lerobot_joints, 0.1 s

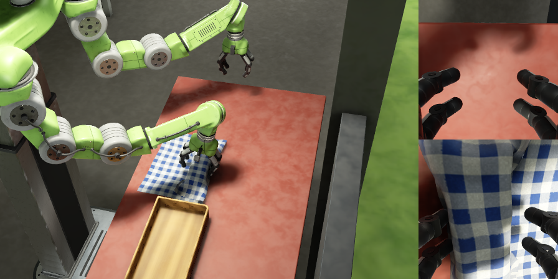R joints -36 17 34 47 135 138 -15, 444 104 813, -21 0 -98, -98 0 21, 78, tips 19 -47 146, 18 47 147, -18 46 147, -18 -47 146. L joints 39 11 57 43 124 143 -94, 474 510 910, 0 -1 -100, 100 0 0, 60, tips 18 38 147, 18 -38 147, -18 -37 147, -18 38 147. Torso joints 701. Base. Camera 885 -1092 2241, -22 66 -72, 96 27 -4
{"right_j1.pos": -35.8, "right_j2.pos": 17.4, "right_j3.pos": 34.2, "right_j4.pos": 46.8, "right_j5.pos": 134.7, "right_j6.pos": 138.3, "right_j7.pos": -15.2, "right_grip.pos": 61, "right_thumb_x.pos": 18.6, "right_thumb_y.pos": -47.0, "right_thumb_z.pos": 146.3, "right_index_x.pos": 18.4, "right_index_y.pos": 46.5, "right_index_z.pos": 146.6, "right_middle_x.pos": -18.4, "right_middle_y.pos": 46.4, "right_middle_z.pos": 146.7, "right_ring_x.pos": -18.4, "right_ring_y.pos": -47.1, "right_ring_z.pos": 146.5, "left_j1.pos": 38.5, "left_j2.pos": 10.8, "left_j3.pos": 56.9, "left_j4.pos": 42.6, "left_j5.pos": 124.4, "left_j6.pos": 142.6, "left_j7.pos": -94.2, "left_grip.pos": 47, "left_thumb_x.pos": 18.3, "left_thumb_y.pos": 37.9, "left_thumb_z.pos": 146.7, "left_index_x.pos": 18.4, "left_index_y.pos": -37.9, "left_index_z.pos": 146.6, "left_middle_x.pos": -18.4, "left_middle_y.pos": -37.4, "left_middle_z.pos": 146.6, "left_ring_x.pos": -18.4, "left_ring_y.pos": 37.7, "left_ring_z.pos": 146.6, "t1.pos": 700.9, "forward.pos": 0.0, "left.pos": 0.0, "turn_left.pos": 0.0}

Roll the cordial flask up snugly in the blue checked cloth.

{"right_j1.pos": -35.8, "right_j2.pos": 17.3, "right_j3.pos": 34.3, "right_j4.pos": 46.9, "right_j5.pos": 134.7, "right_j6.pos": 138.4, "right_j7.pos": -15.1, "right_grip.pos": 58, "right_thumb_x.pos": 18.6, "right_thumb_y.pos": -43.0, "right_thumb_z.pos": 146.3, "right_index_x.pos": 18.4, "right_index_y.pos": 43.5, "right_index_z.pos": 146.5, "right_middle_x.pos": -18.4, "right_middle_y.pos": 43.4, "right_middle_z.pos": 146.7, "right_ring_x.pos": -18.4, "right_ring_y.pos": -44.1, "right_ring_z.pos": 146.5, "left_j1.pos": 38.3, "left_j2.pos": 10.7, "left_j3.pos": 56.9, "left_j4.pos": 42.8, "left_j5.pos": 124.3, "left_j6.pos": 142.5, "left_j7.pos": -93.9, "left_grip.pos": 48, "left_thumb_x.pos": 18.3, "left_thumb_y.pos": 38.4, "left_thumb_z.pos": 146.8, "left_index_x.pos": 18.4, "left_index_y.pos": -38.5, "left_index_z.pos": 146.5, "left_middle_x.pos": -18.4, "left_middle_y.pos": -37.8, "left_middle_z.pos": 146.6, "left_ring_x.pos": -18.4, "left_ring_y.pos": 37.6, "left_ring_z.pos": 146.6, "t1.pos": 700.9, "forward.pos": 0.0, "left.pos": 0.0, "turn_left.pos": 0.0}
